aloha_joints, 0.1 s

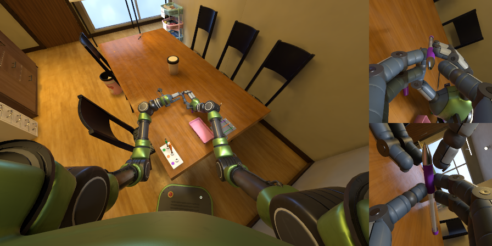R joints -12 21 79 46 -62 -34, 730 67 133, 69 72 10, 16 -29 94, 5, tips 0 -11 145, 12 11 146, -12 10 146. L joints 7 14 86 102 -67 64, 699 97 145, 71 -63 -33, -15 -58 80, 18, tips 0 18 145, 12 -17 147, -12 -16 146. Torso joints 519. Base. Camera 104 7 741, 54 5 -84, 9 -100 0
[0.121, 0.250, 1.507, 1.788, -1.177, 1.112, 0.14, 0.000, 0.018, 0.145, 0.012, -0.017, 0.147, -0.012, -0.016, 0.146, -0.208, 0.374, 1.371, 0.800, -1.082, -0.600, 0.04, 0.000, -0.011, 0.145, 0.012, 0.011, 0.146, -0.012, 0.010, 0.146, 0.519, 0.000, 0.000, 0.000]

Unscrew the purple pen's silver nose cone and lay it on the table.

[0.148, 0.345, 1.462, 1.528, -1.535, 0.722, 0.14, 0.000, 0.018, 0.145, 0.012, -0.017, 0.147, -0.012, -0.016, 0.146, -0.208, 0.373, 1.372, 0.800, -1.082, -0.600, 0.00, 0.000, 0.003, 0.138, 0.012, -0.004, 0.140, -0.012, -0.002, 0.141, 0.519, 0.000, 0.000, 0.000]
